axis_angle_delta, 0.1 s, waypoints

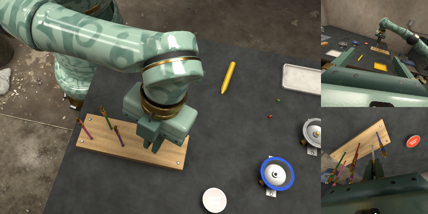R 732 -158 112, 11 -25 -96, 92 39 1, 7. L 455 259 240, 67 -74 -10, -74 -67 6, 110. Camera 861 -238 627, -32 24 -92, 60 80 0

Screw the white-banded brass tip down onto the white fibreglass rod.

right position: 0.1 0.0 0.0; rotation: 0.73 -0.64 0.22 0.4; gripper: 0.5
left position: -0.1 -0.1 0.1; rotation: -0.10 -0.32 -0.94 0.6
